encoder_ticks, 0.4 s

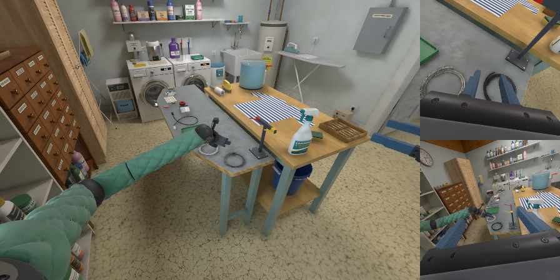R joints 17 35 12 131 -92 63 -17, 656 -287 1251, 58 81 -7, 81 -59 -2, 110. L joints 42 40 -47 97 40 -50 -158, 931 192 916, 71 -34 -62, -42 -91 3, 40. Torso joints 734. Camera 146 26 1508, 77 25 -59, 31 -95 0
2246,2444,2182,3536,997,2769,1854,110,2531,2498,1509,3157,2507,1475,245,40,734

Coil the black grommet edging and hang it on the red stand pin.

2247,2445,2183,3537,998,2770,1856,110,2613,2483,1354,3052,2562,1539,217,40,733
